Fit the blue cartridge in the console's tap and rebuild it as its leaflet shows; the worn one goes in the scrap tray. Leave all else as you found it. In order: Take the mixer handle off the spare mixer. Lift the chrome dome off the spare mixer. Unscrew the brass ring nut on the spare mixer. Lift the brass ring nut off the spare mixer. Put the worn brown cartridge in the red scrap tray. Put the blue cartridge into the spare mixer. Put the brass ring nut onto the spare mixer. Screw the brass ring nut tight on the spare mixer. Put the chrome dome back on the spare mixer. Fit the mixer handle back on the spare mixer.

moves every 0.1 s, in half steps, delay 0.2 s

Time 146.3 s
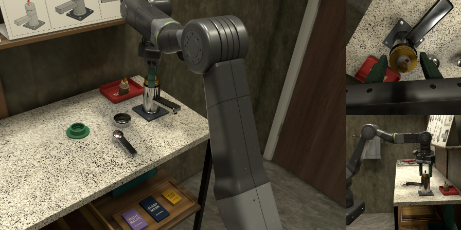C534 R494633494500600500504500400059e524562408

R501500498500386500500
R501498498500384500500
R501498498500386500500
R501498498500386500500
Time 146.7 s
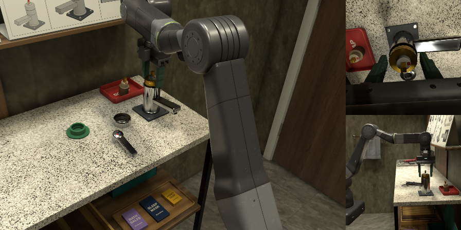C534 R494633494500600500578500438059e524562407

R500498500500384500500
R501498498500386500500
R501498498501386498500
R501498498502386501500
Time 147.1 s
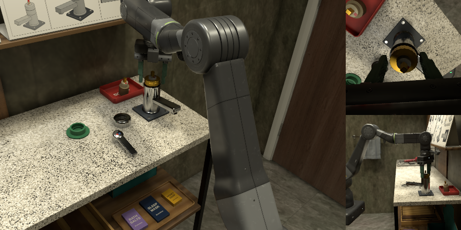C534 R494633494500600500598500520059e524562408

R501500498500386500500
R503498499500386500500
R501498498500384500500
R501498498502384501500
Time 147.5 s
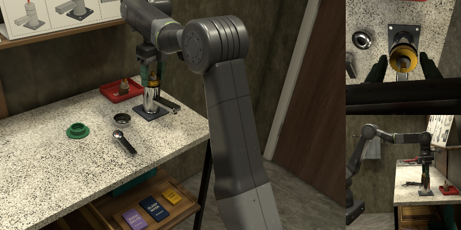C534 R494633494500600500548500588059e524562408

R501498498502386501500
R501498498501386498500
R501498498501386498500
R499500497500386500500
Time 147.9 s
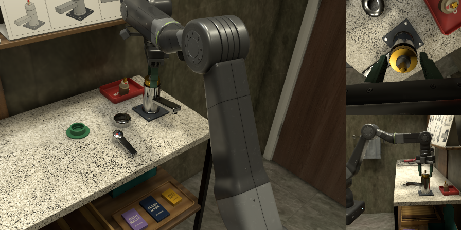C534 R494633494500600500463500593059e524562407

R501498498500386500500
R501498498500386500500
R501498498502388501500
R501500498502424501500
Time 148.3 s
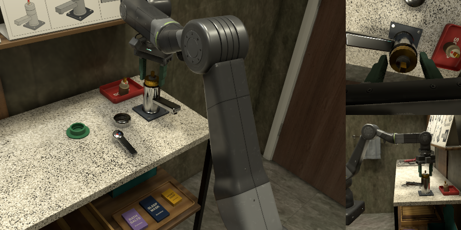C534 R494633494500600500405501531059e524562407

R501498498500470500500
hold
hold
R501498498500502500460
